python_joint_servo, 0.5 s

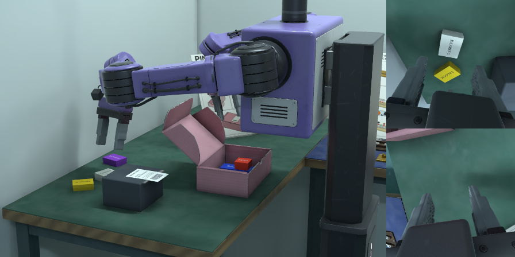R joints 92 79 80 135 -43 -106 -5, 301 -239 130, -31 14 -94, 95 7 -30, 51. L joints 82 18 89 81 -66 -120 -4, 540 70 101, 7 25 -97, -95 32 1, 64. Torso joints 804. Base. Camera -354 1536 632, 39 -88 -28, -92 -40 -1
right.servo_j([1.598, 1.382, 1.397, 2.348, -0.745, -1.848, -0.085])
right.gripper.move(0.051)
left.servo_j([1.433, 0.307, 1.560, 1.417, -1.155, -2.094, -0.071])
left.gripper.move(0.064)
torso.move(0.804)
base.move(0.000, 0.000, 0.000)

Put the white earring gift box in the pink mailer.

right.servo_j([1.600, 1.378, 1.397, 2.347, -0.743, -1.849, -0.080])
left.servo_j([1.392, 0.302, 1.554, 1.412, -1.227, -2.048, -0.095])
